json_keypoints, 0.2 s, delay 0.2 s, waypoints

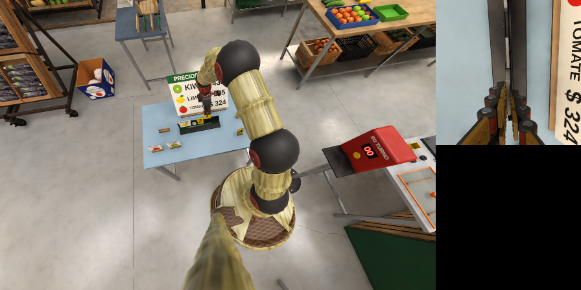R 623 163 176, -1 0 -100, 100 6 -1, 4. Camera 37 185 1012, 37 -6 -93, -16 -99 0
{"arm": {"points": [624.4, 162.8, 295.6, 611.0, 162.2, 175.8, 635.0, 163.7, 175.5]}}

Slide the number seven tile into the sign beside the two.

{"arm": {"points": [622.7, 162.5, 289.8, 613.0, 161.7, 169.8, 632.9, 162.8, 169.8]}}
